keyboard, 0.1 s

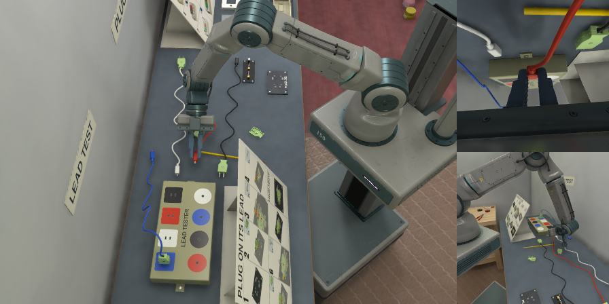R -107 1175 750, -3 64 -77, 100 1 -4, 13. Base. Camera 1238, 0 84 54, 100 1 0

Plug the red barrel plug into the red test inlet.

> a4 r6 q2 j2 x13
